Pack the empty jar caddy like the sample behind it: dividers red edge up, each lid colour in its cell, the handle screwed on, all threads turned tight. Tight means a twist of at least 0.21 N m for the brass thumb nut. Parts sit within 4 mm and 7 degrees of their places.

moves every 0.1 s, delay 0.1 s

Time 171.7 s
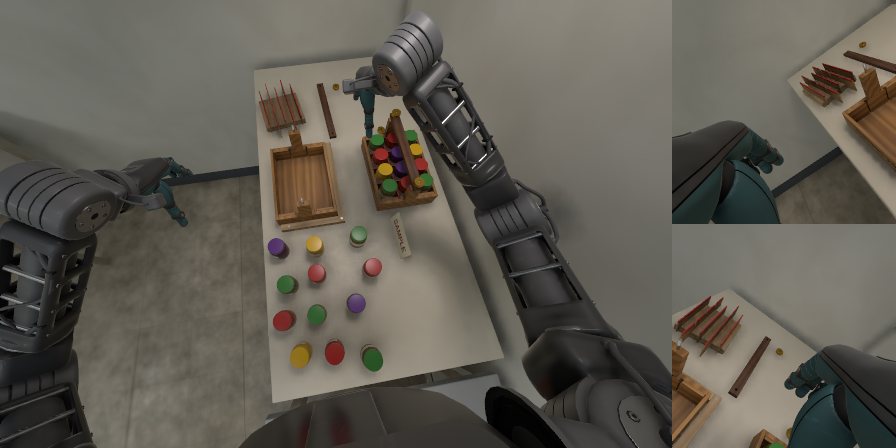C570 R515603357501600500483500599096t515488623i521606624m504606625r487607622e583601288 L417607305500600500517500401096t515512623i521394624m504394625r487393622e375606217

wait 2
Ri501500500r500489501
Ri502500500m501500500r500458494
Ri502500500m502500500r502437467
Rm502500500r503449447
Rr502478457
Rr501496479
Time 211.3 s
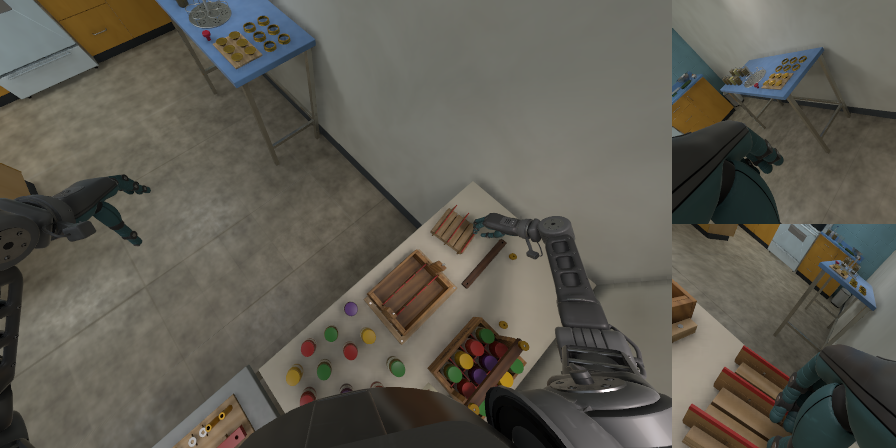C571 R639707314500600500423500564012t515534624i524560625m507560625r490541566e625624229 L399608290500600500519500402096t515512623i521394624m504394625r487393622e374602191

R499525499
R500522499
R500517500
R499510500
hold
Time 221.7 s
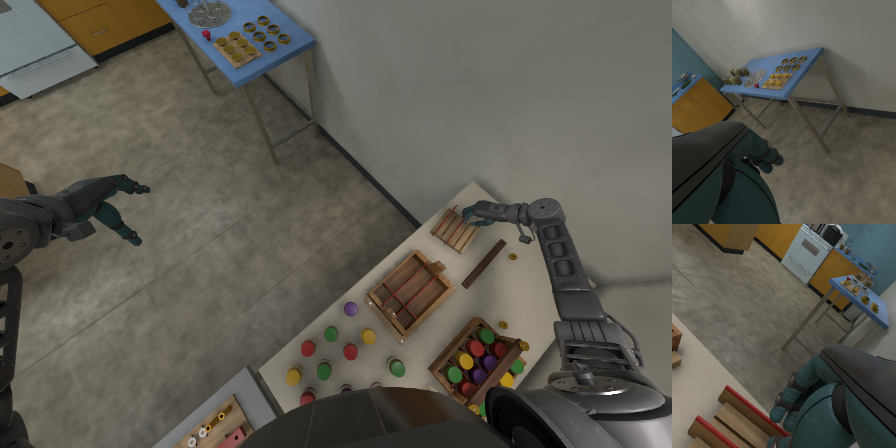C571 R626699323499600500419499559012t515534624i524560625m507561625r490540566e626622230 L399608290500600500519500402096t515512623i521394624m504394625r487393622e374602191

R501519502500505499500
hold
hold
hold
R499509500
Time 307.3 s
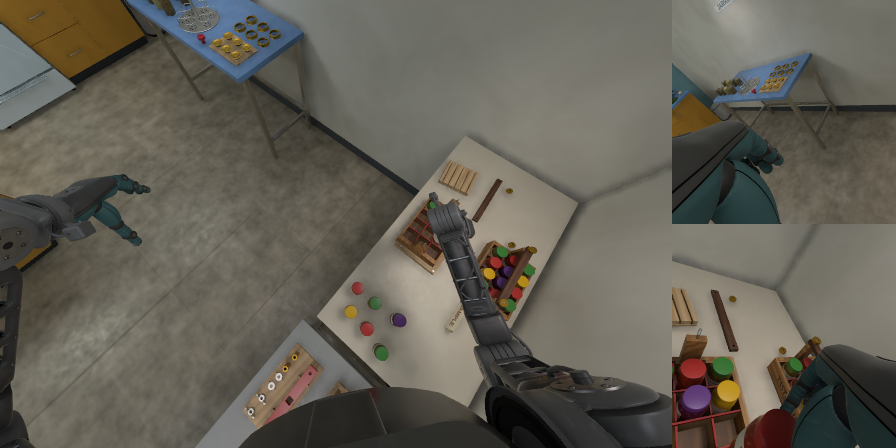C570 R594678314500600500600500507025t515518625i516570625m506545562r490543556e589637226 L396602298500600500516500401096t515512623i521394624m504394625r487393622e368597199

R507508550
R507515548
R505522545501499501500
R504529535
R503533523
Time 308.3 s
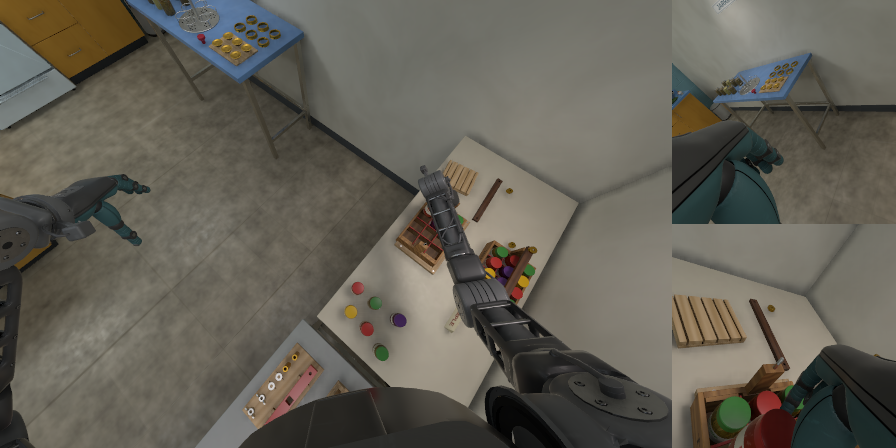C570 R599698344500600500600500508025t515518625i516570625m506545562r490543556e581633252 L396602298500600500516500401096t515512623i521394624m504394625r487393622e368597199

hold
R500507500500500499500
R500515500499500498500
R499520500499500498500
R500521501
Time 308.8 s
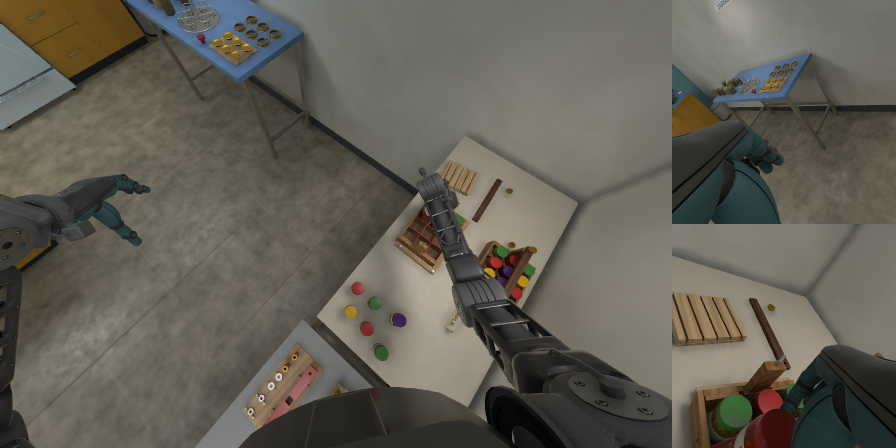C570 R599701344501600500600499508025t515518625i516570625m506545562r490543556e580633253 L396602298500600500516500401096t515512623i521394624m504394625r487393622e368597199

R500519501
R500517500
R500519500
R500522500
R500521500
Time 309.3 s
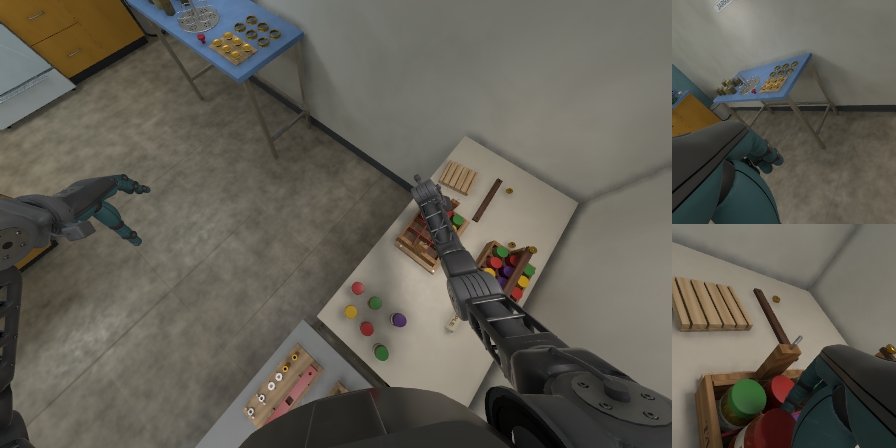C570 R599712344502600499600498508025t515518625i516570625m506545562r490543556e577631256 L396602298500600500516500401096t515512623i521394624m504394625r487393622e368597199

R500518500
R500511500
hold
hold
hold
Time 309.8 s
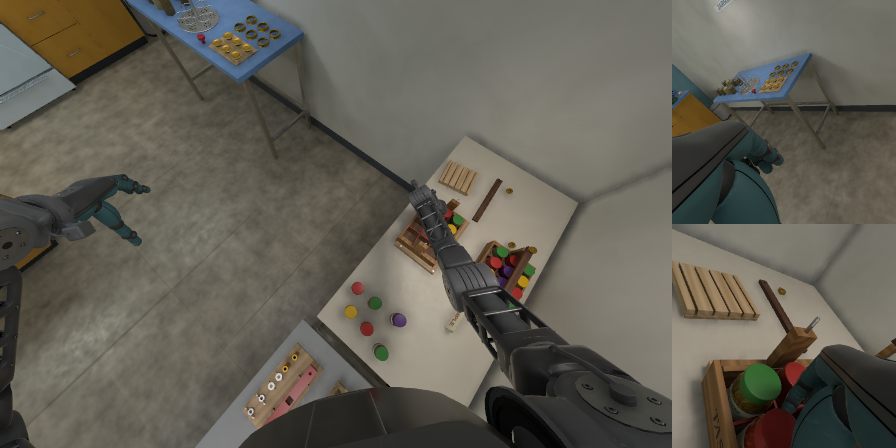C570 R600719344502600499600498508025t515518625i516570625m506545562r490543556e575630261 L396602298500600500516500401096t515512623i521394624m504394625r487393622e368597199

hold
Rt501521496i502480495
Rt500507499i500493499
Rt500499500i500501500
Rt500497500i501503500
Rt500495500i501505500
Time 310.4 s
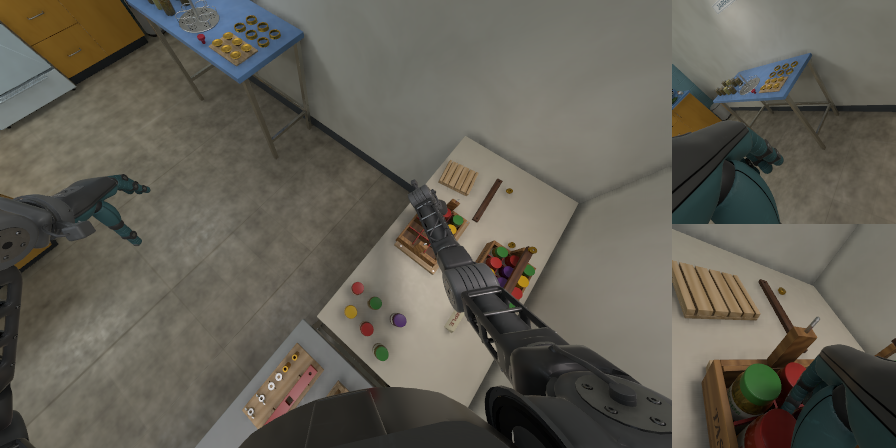C570 R600719344502600499600498508027t515517625i515572626m506545562r490543556e575630260 L396602298500600500516500401096t515512623i521394624m504394625r487393622e368597199

Rt500490500i500512500m500499505r500499504
Rt500494500m500498507r500499505
Rt500498500i499506500m500499508r500499505
R500499500m500500506r500499506
R500490500m500500505r500499505
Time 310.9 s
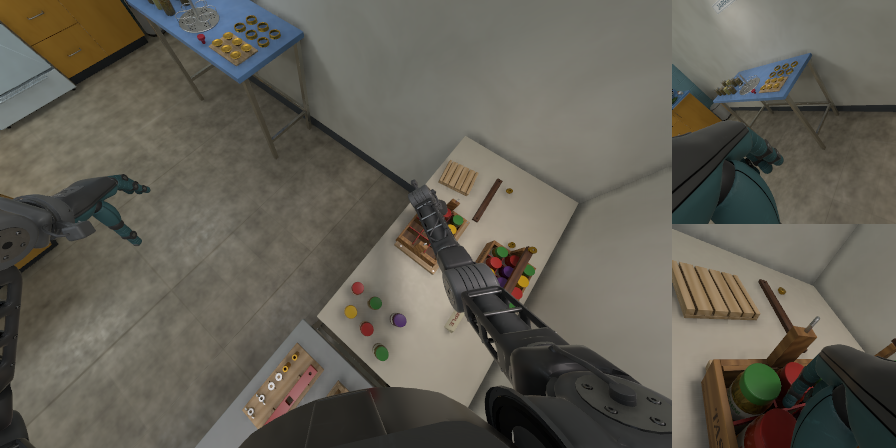C570 R600719344502600499600498508040t515508625i515584626m506543569r490541561e575630260 L396602298500600500516500401096t515512623i521394624m504394625r487393622e368597199

R500479499t500501500m500500503
R499468493e514509478
R495462485r500500501
R490467471
R485477459
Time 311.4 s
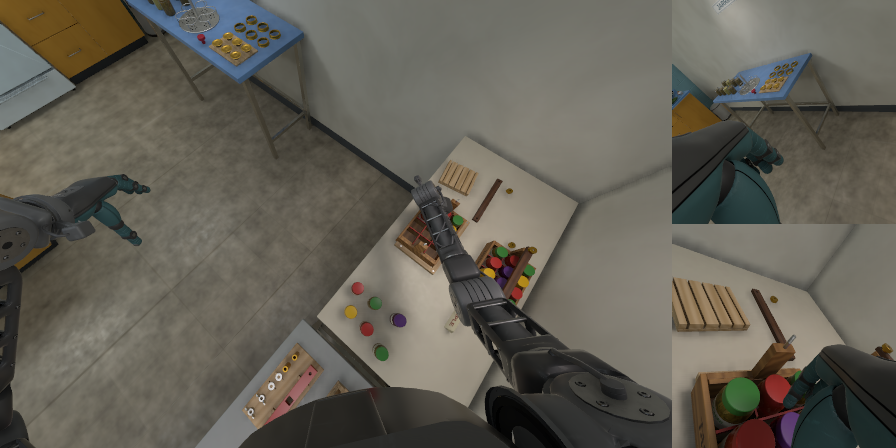C570 R598707341502600500600498508039t515510625i515584626m506543574r490540566e580633251 L396602298500600500516500401096t515512623i521394624m504394625r487393622e368597199

R482488451
R481494449
R480498449500501500500e504506454
R480500449e504503455
R481500449e502500456
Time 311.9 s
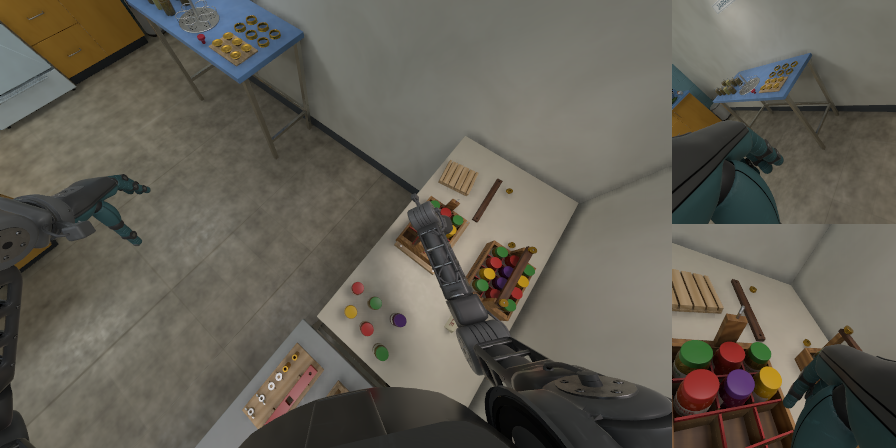C570 R588700316502600500600498508039t515510625i515584626m506543574r490540566e583639226 L396602298500600500516500401096t515512623i521394624m504394625r487393622e368597199

R481501449e500498456
R481501450e500496458
R481501450e500494459
R480500450e499491459
R480500450e499489460
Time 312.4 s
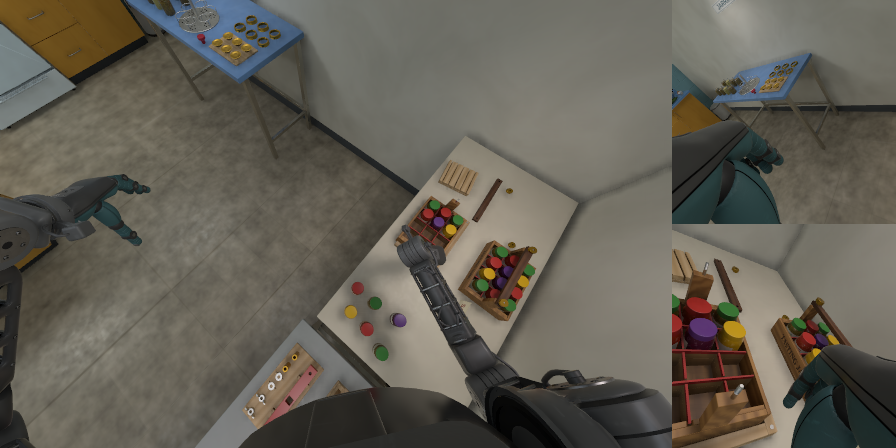C570 R578700289502600500600498507039t515510625i515584626m506543574r490540566e583638203 L396602298500600500516500401096t515512623i521394624m504394625r487393622e368597199

R480501450e499487462
R481501450e502486464
R481501450500500501500e507484468
R481501450e508483472
R481505451e508483476
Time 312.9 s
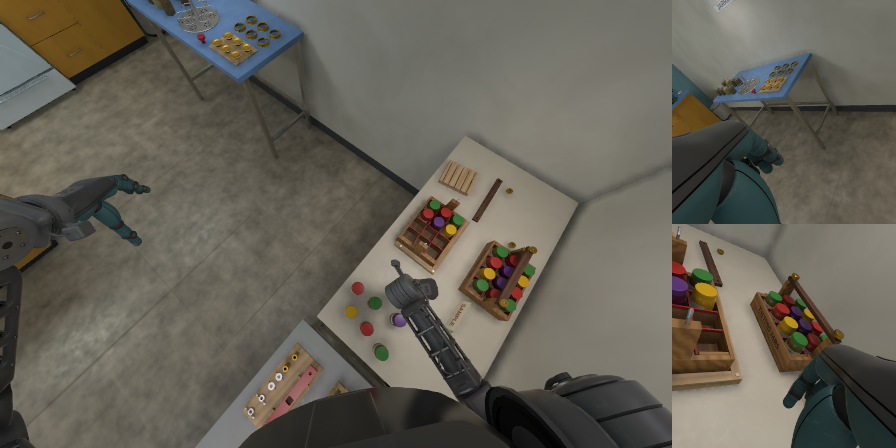C570 R566700260500600500600499508039t515510625i515584626m506543574r490540566e585628180 L396602298500600500516500401096t515512623i521394624m504394625r487393622e368597199

R480510452e503485479
R484518459e498489483
R487525467e495494489
R492525481e495500497
R496520492e501504506
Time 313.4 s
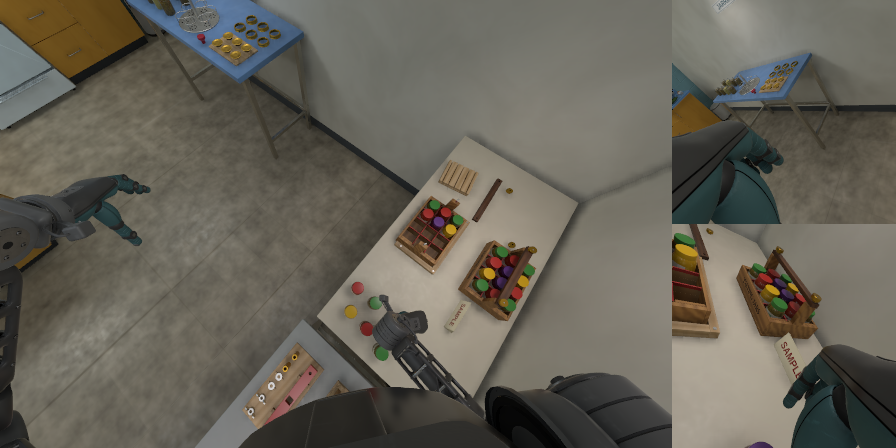C570 R557707239500600500600500508039t515510625i515584626m506543574r490540566e585624173 L396603298500600500516500401096t515512623i521394624m504394625r487393622e368597199

R500512499e504504507
hold
R500500500
hold
hold
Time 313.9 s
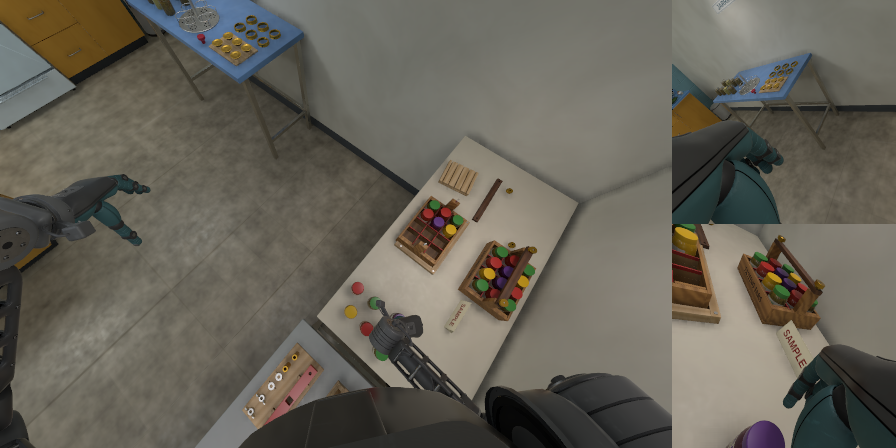C570 R556713237500600500600500508039t515510625i515584626m506543574r490540566e585625174 L396602298500600500516500401096t515512623i521394624m504394625r487393622e368597199

hold
R501509500
R502518499
R502521499
R501518500
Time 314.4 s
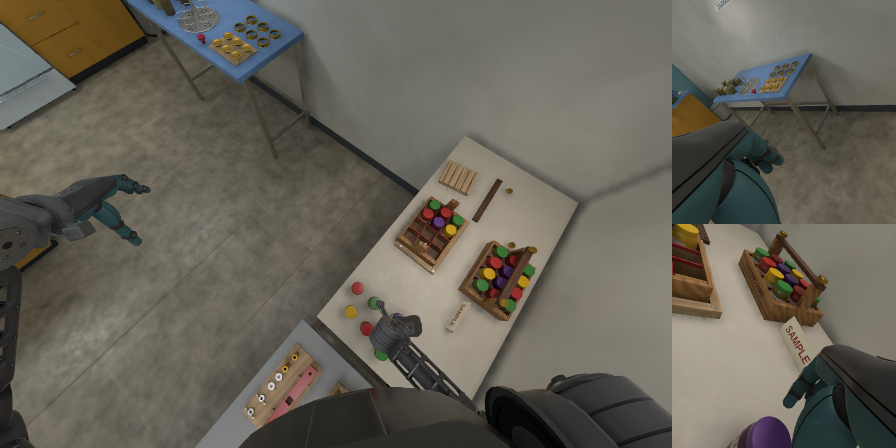C570 R557717237500600500600500508039t515510625i515584626m506543574r490540566e584626175 L396602298500600500516500401096t515512623i521394624m504394625r487393622e368597199

R500511501
hold
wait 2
Rt500504500i500497500
hold
hold
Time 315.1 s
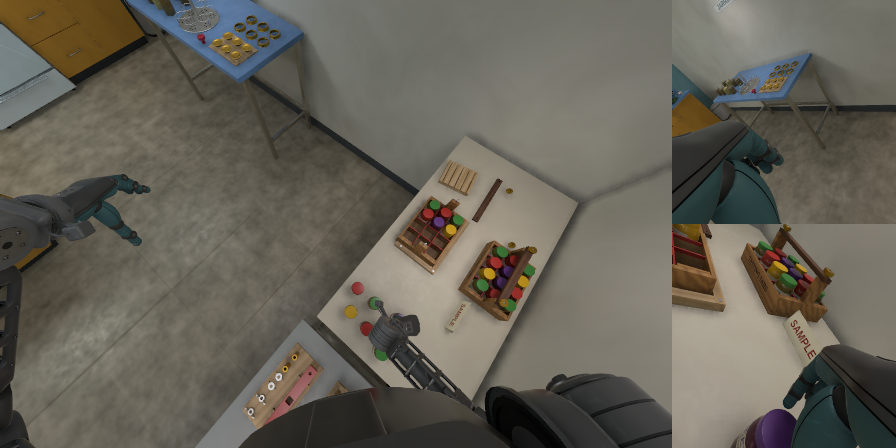C570 R557721237500600500600500508034t515513625i515581626m506543574r490540566e583627177 L396602298500600500516500401096t515512623i521394624m504394625r487393622e368597199

Rt500503500i500496500
Rt500503500i500495500
Rt500503500i500494500
Rt500504500i500494500
Rt501500500i500493500
Rt500499500i500493500
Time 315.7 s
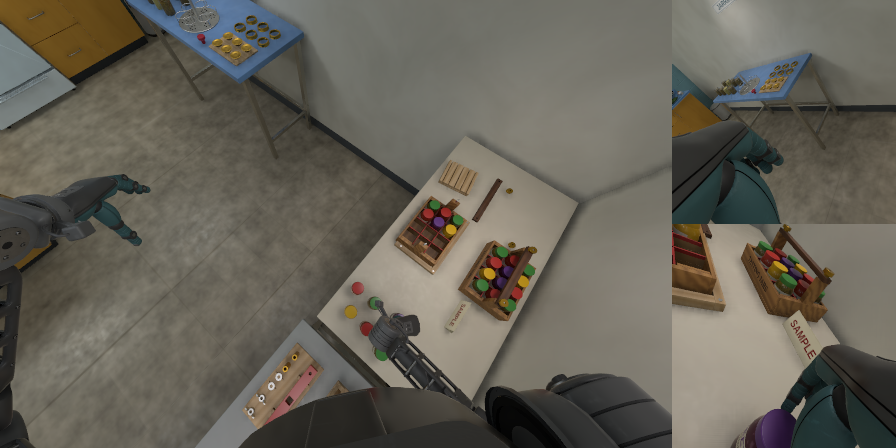C570 R557721237500600500600500508028t515516625i515575626m506543574r490540566e583627177 L396602298500600500516500401096t515512623i521394624m504394625r487393622e368597199

Rt501505499i501494499
Rt501517497i502486496m500500498r500500498
Rt502527494i503478493m500500497r500500497
R500494500t502528493i503475492m500500497
R500484500t502528493i504474492m500500497r500500497
R501470500501500500500m500500497r500500497e510491492
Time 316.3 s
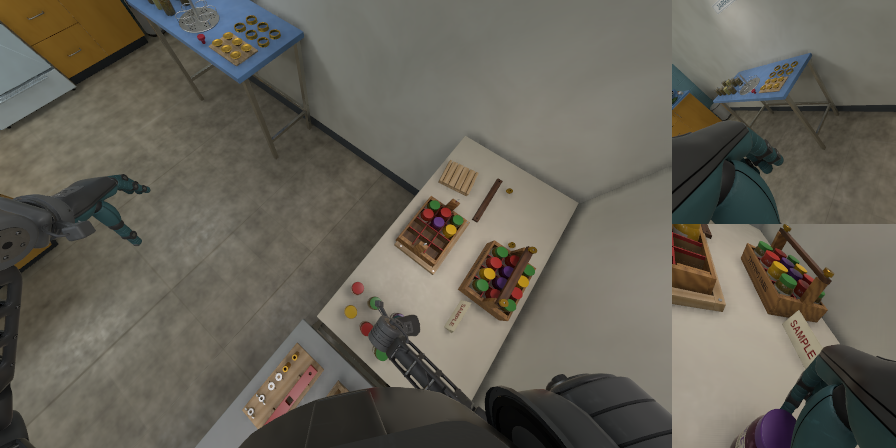C570 R557720237500600500600500508024t515518624i515571625m506543571r490540563e583627176 L396602298500600500516500401096t515512623i521394624m504394625r487393622e368597199

R502457502502500500500m500500497e514487489
R504450506504500500500m500500497r500500497e515486489
R506448512505500500500e515487491
R510450519505500501500m500500497r500501497e514491497
R514454526505500501500e513495503
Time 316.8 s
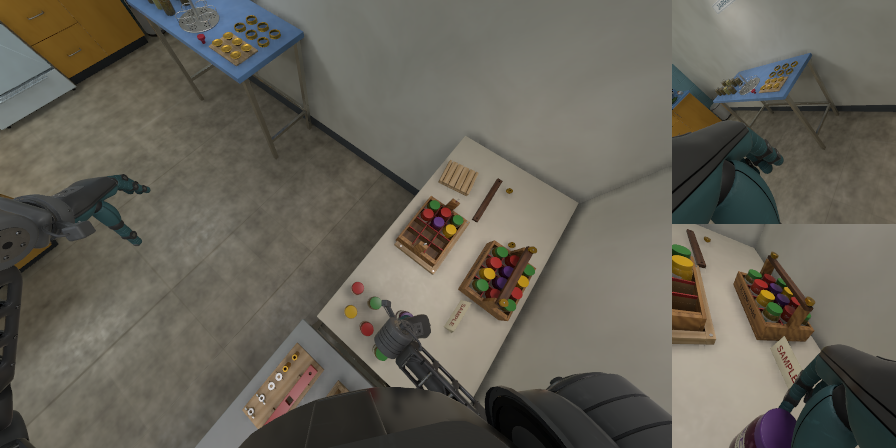C570 R559698240500600505600500508024t515518624i517571626m506544567r490541559e590621171 L396602298500600500516500401096t515512623i521394624m504394625r487393622e368597199

R517461533505500500500e511501509
R520468539505500500500t504527493m500501498r500501498e509506514
R522476544505500500500e507510519
R523483547505500500500e506512522
R523488549505500500500e505512525
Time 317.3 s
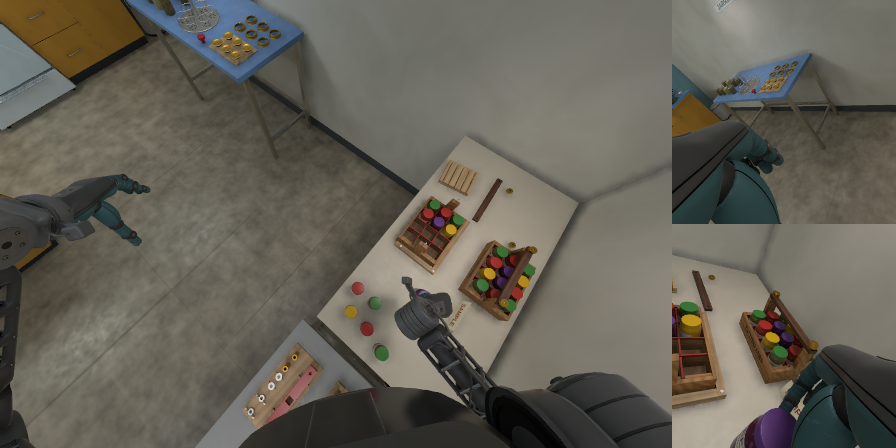C570 R568679258499599514600500507024t515518624i517571626m506544563r490542556e596621176 L396602298500600500516500401096t515512623i521394624m504394625r487393622e368597199

R525493549505500500500e505513527
R525496549e504514531
R524499550499500500500e502516537
R524499551497500500500e500515543
R524500551496500500500e500513546
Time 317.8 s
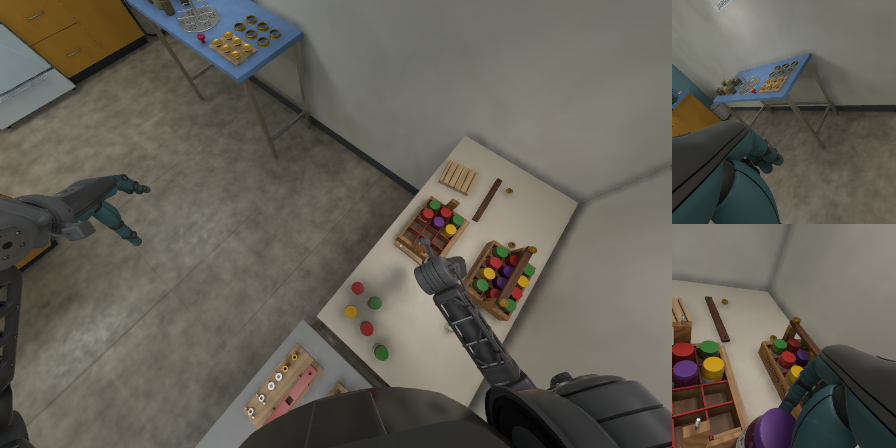C570 R583676287499598518600500507024t515518624i517571626m506545563r490542556e598631197 L396602298500600500516500401096t515512623i521394624m504394625r487393622e368597199

R524502550495500500500e500510548
R524505550494500500500e499507549
R523511549494499499500e498505548
R522518547494499499500e496502547
R518527539494500500500e493501540
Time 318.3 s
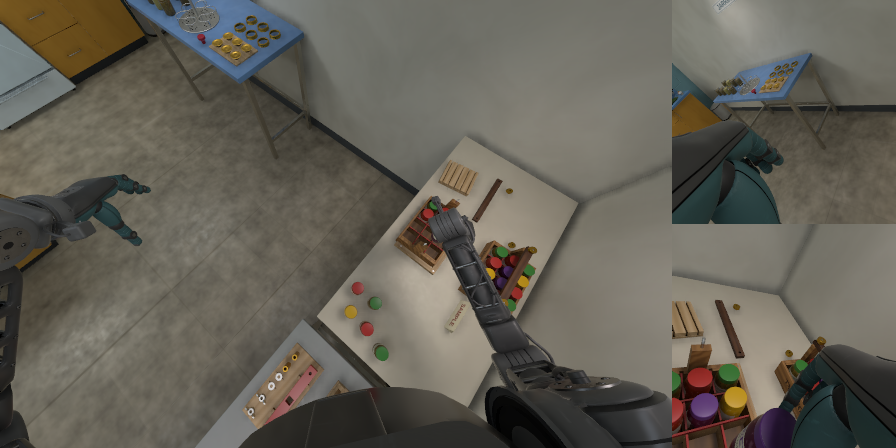C570 R595679311499600508600500507024t516518624i517571626m506545563r490542556e598634218 L396603298500600500516500401096t515512623i521394624m504394625r487393622e368597199

R512536528495500500500e491500530
R506537515497500499500e491501519
R502530505499500499500
R500518501500500500500t504527493r500501500
hold
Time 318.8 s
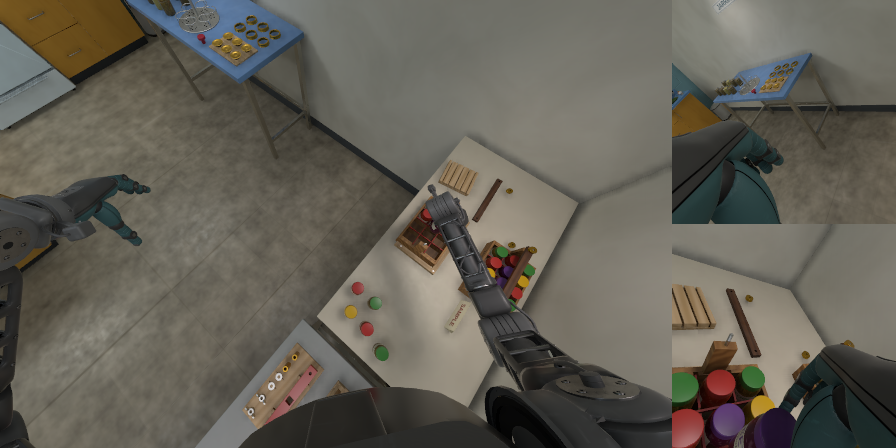C570 R601696324500600500600500507024t516518624i517571626m506545563r490542556e594635233 L396602298500600500516500401096t515512623i521394624m504394625r487393622e368597199

R500501500
hold
hold
R498506499499500499500
R496514499498500498500
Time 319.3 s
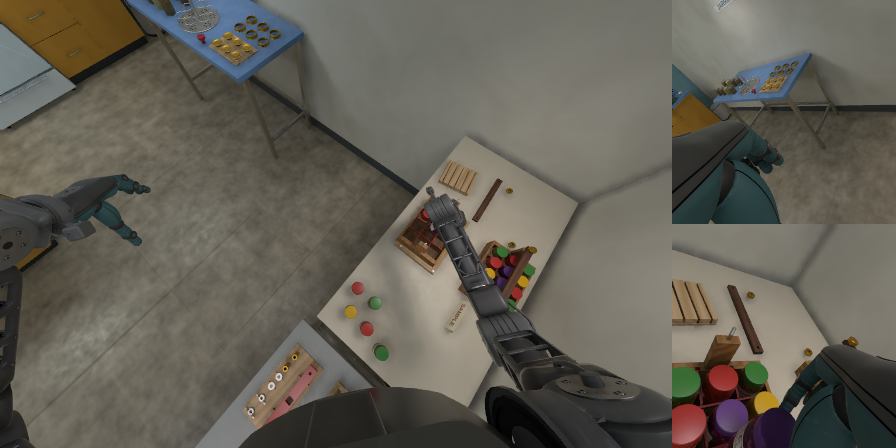C570 R601698324500600500600500507025t517518624i517571626m506545563r490543556e593635233 L396602298500600500516500401096t515512623i521394624m504394625r487393622e368597199

R495520499
R498522500
R501520499
R500517500
R499519501
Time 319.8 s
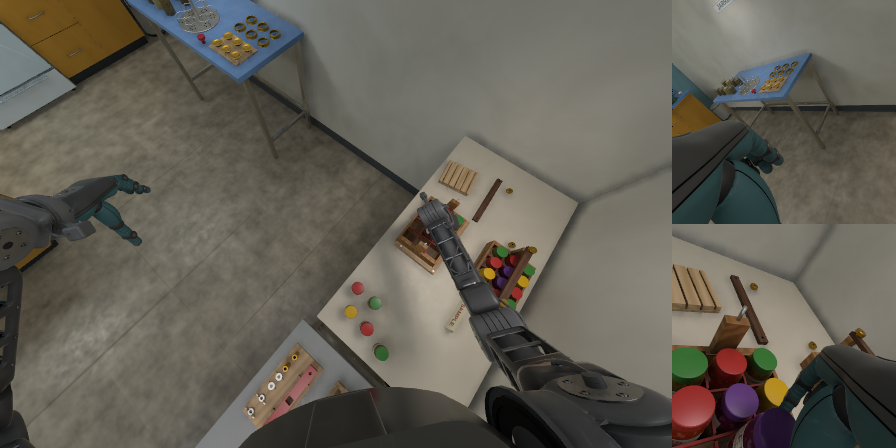C570 R600708323502600498600498507025t517518624i517571626m506545563r490543556e590636235 L396602298500600500516500401096t515512623i521394624m504394625r487393622e368597199

R500522501
R501522500
R501518500
R499510500
R499503500
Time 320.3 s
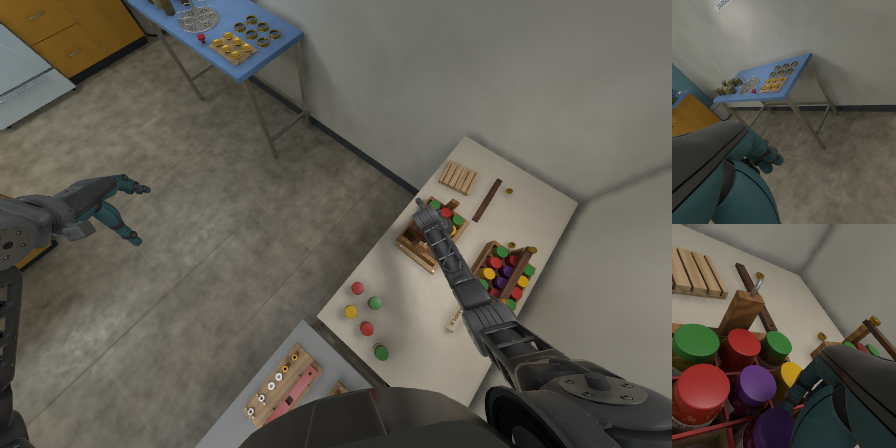C570 R600719323502600498600498507025t517518624i517571626m506545563r490543556e586636238 L396602298500600500516500401096t515512623i521394624m504394625r487393622e368597199

hold
hold
Rt501514498i500486497
R501500500t500499500i500499500
Rt500498500i501502500
Rt500496500i501504500
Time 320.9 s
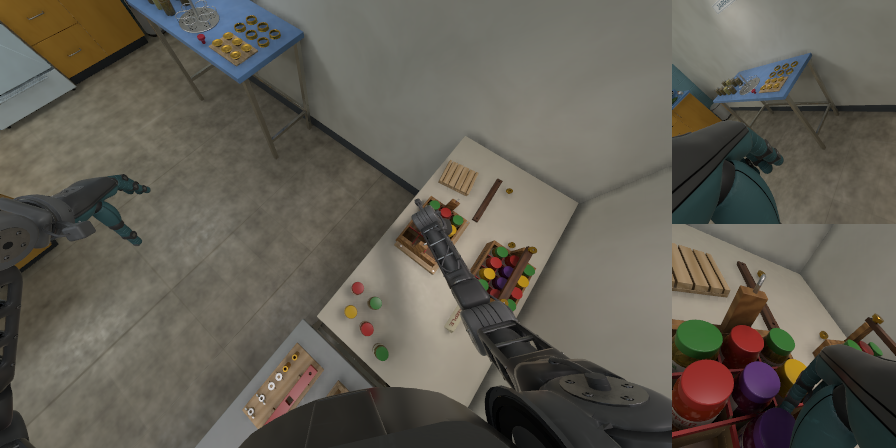C570 R600719323502600499600498507026t518517624i516572626m506545563r490543556e586636238 L396602298500600500516500401096t515512623i521394624m504394625r487393622e368597199

Rt499491500i500511500m500499503r500499502
Rt498492500i499511500m500500506r500498506
Rt498497500i498507500m500499507r500497507
Rm500500506r500498506
R500495499m500500505r500499504
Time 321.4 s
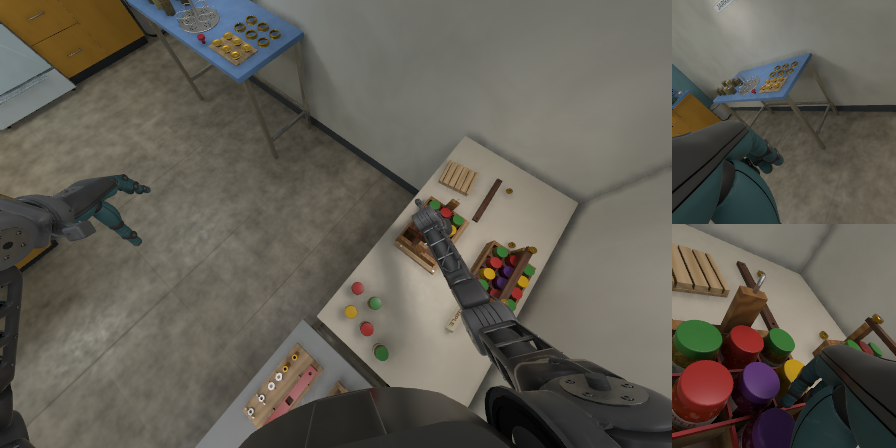C570 R600719323502600499600498507040t516509624i516584626m506544570r490540562e586636238 L396603298500600500516500401096t515512623i521394624m504394625r487393622e368597199

R500485500r500500503
R498472499500497500500m500500502e513498489
R494461496500493500500e520497482
R486458489500489500500
R475464481499486501500
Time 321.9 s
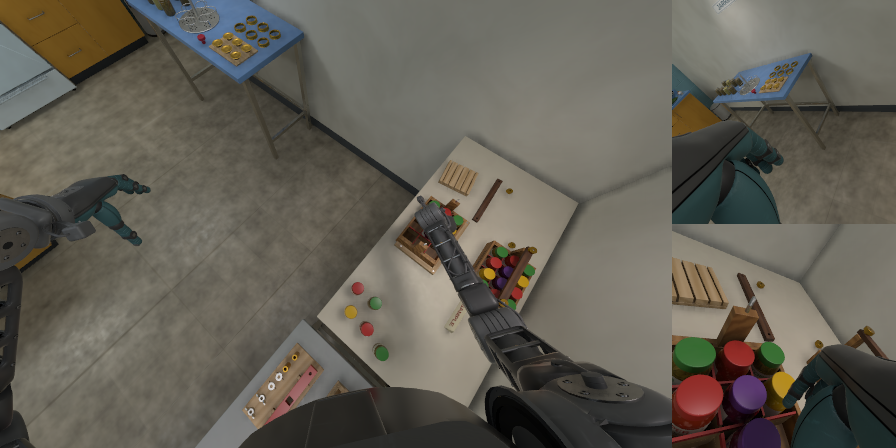C570 R599708323502600499599498512039t516510624i515584626m506544574r490540566e591636234 L396603298500600500516500401096t515512623i521394624m504394625r487393622e368597199

R465473475499485501500
R460482471500484500500
R457489470500484500500e506498474
R455494469500485500500e504498478
R455497469500487500500e500499480
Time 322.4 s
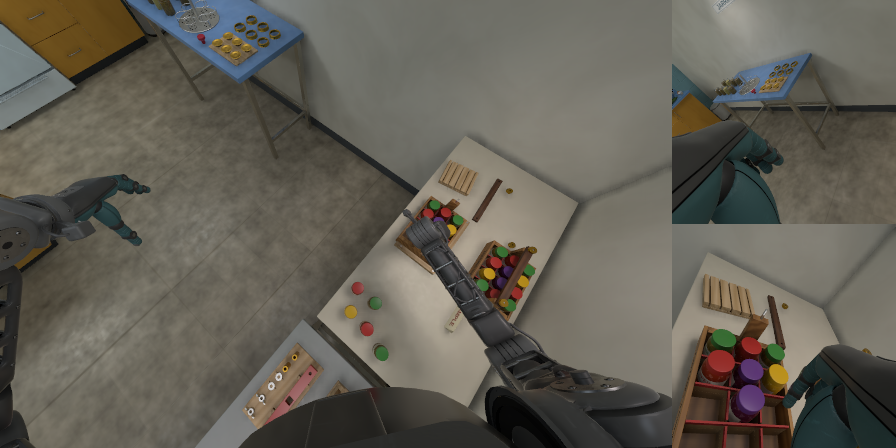C570 R578695308502600499591499541039t516510624i515584626m506544574r490540566e597635217 L396602298500600500516500401096t515512623i521394624m504394625r487393622e368597199

R455500468500488501500e497500482
R455501469500488501500e496501484
R456501469500488501500e495501486
R455500469500488500500e493501487
R455500468500488500500e492502489
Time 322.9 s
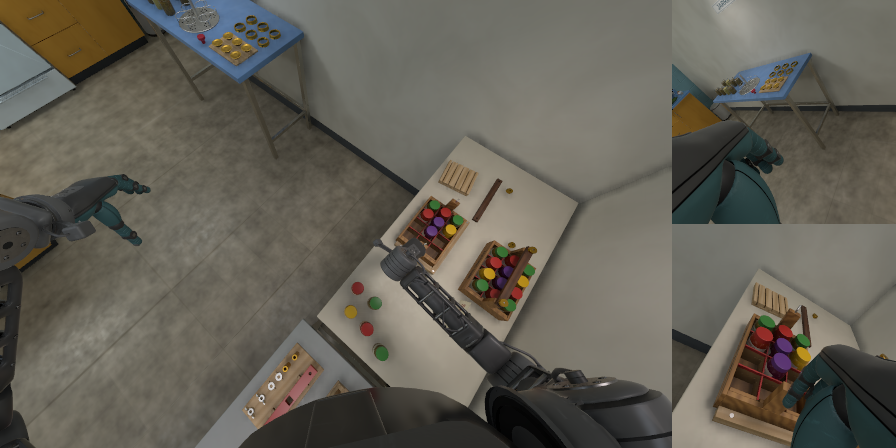C570 R556694293501600500581499559039t516510624i515584626m506544574r490540566e595635210 L396602298500600500516500401096t515512623i521394624m504394625r487393622e368597199

R455502469500487501500
R456505469500486501500
R457509470500485500500
R458515471500484500500
R464523475500485501500e493502500
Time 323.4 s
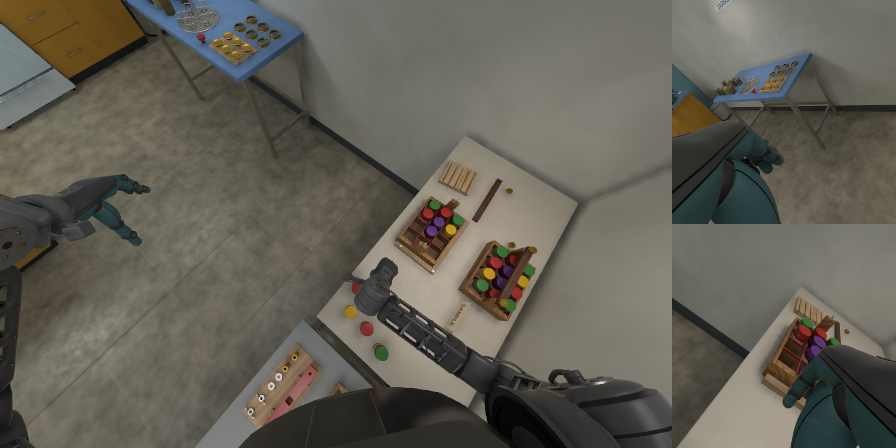C570 R530697275501600500561499579039t516510624i515584626m506544574r490540566e589636204 L396602298500600500516500401096t515512623i521394624m504394625r487393622e368597199

R472531480500487501500
R482532488500490501500
R491527494499492501500
R498517499
R501507501500498500500
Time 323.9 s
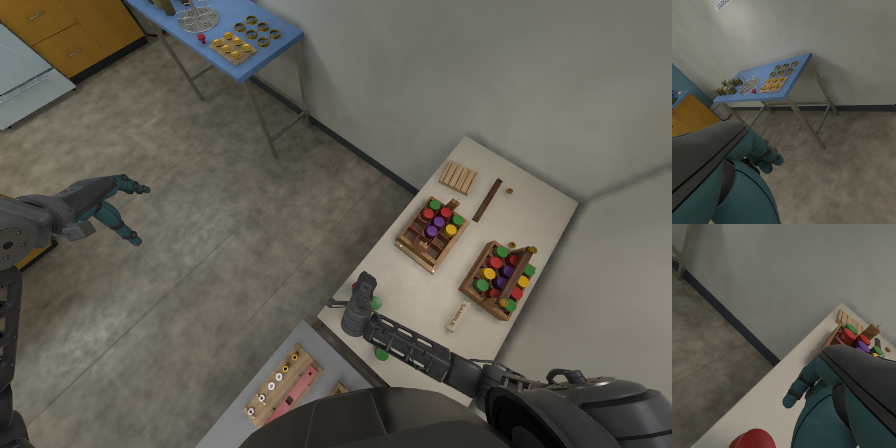C570 R519711267500600500545500589039t516510624i515584626m506544574r490540566e586637205 L396602298500600500516500401096t515512623i521394624m504394625r487393622e368597199

R500501500
hold
hold
R500506499
R500512499
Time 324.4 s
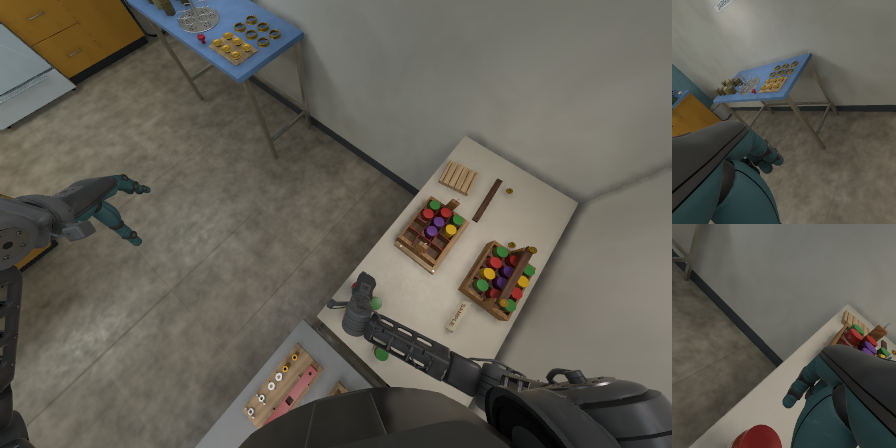C570 R519713267500600500543500590039t516510624i515584626m506544574r490540566e586637205 L396602298500600500516500401096t515512623i521394624m504394625r487393622e368597199

R500515499
R500516499500501500500
R500515499
R499511500
R500506500
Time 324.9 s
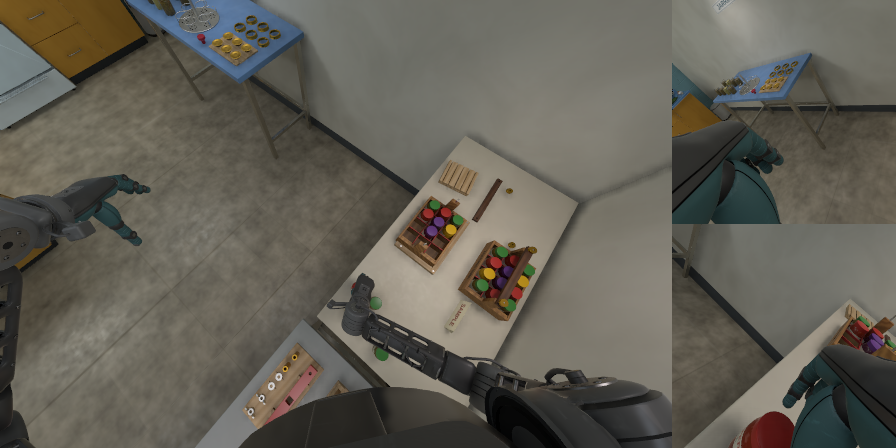C570 R519721267500600500544500590039t516510624i515584626m506544574r490540566e583638206 L396602298500600500516500401096t515512623i521394624m504394625r487393622e368597199

hold
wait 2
Rt500504500i500497500
hold
Rt500504500
Rt500504500i500495500
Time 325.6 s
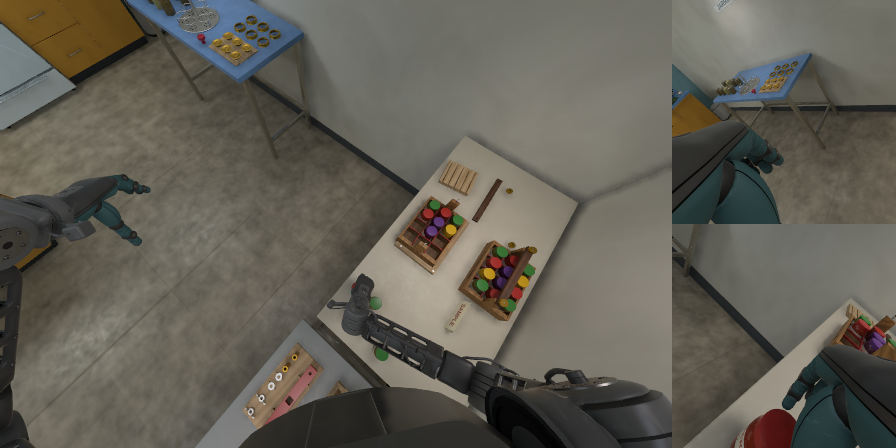C570 R519721267500600500544500590034t516513625i515581626m506544574r490540566e583638206 L396602298500600500516500401096t515512623i521394624m504394625r487393622e368597199

hold
Rt500504500i500494500
Rt500499500i500493500
Ri500493500
Ri500493500
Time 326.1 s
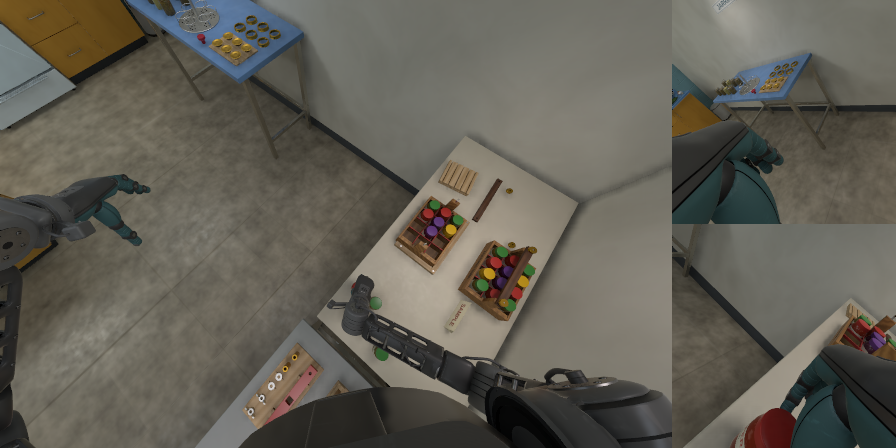C570 R519721267500600500544500590028t515515625i515573626m506544574r490540566e583638206 L396602298500600500516500401096t515512623i521394624m504394625r487393622e368597199

Rt500506499i501493498
Rt501517498i502485496m500500498r500500498
Rt502527494i503477492m500500497r500500497
R500495500t502528494i503476492m500500497
R500485500t502528493i503474491m500500497r500500497e506499500
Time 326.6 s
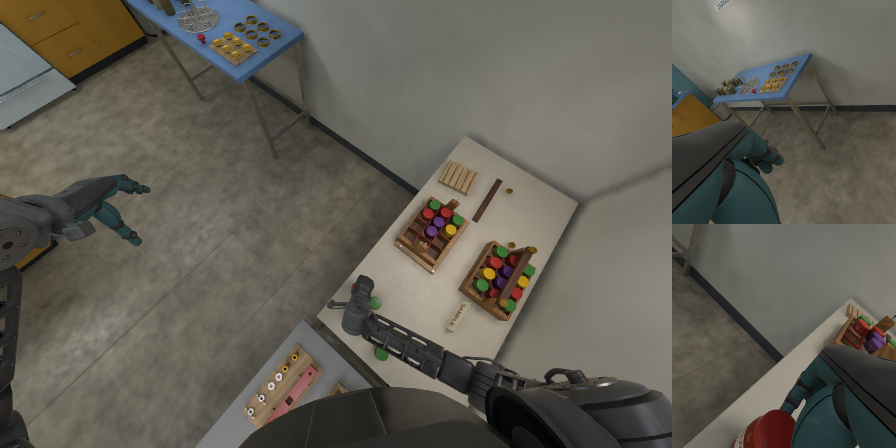C570 R519721267500600500544500590025t516517624i515570625m507544572r490540563e583638206 L396602298500600500516500401096t515512623i521394624m504394625r487393622e368597199

R501473501500503500500m500500497r500500497e508498498
R503461502500506500500m500500497e506497494
R506453503500509500500m500500497r500500497e505496492
R512451506500511500500
R520453510500512500500m500500497r500501497
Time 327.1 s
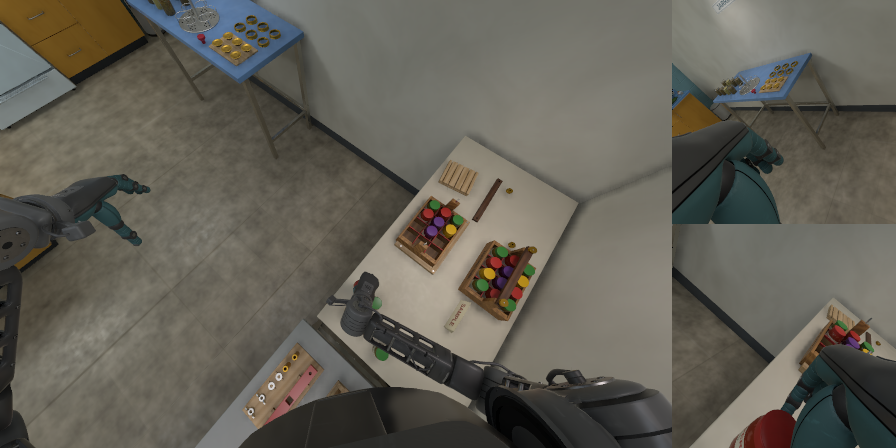C570 R521703268500600500553500585025t516517624i514569625m507544567r490540559e586637204 L396602298500600500516500401096t515512623i521394624m504394625r487393622e368597199

R527457514500512500500
R533463517500513499500
R537470520500514499500t501527494m500501498r500501499e510497503
R541477522500514500500e512497505
R544482524500514500500e513497505
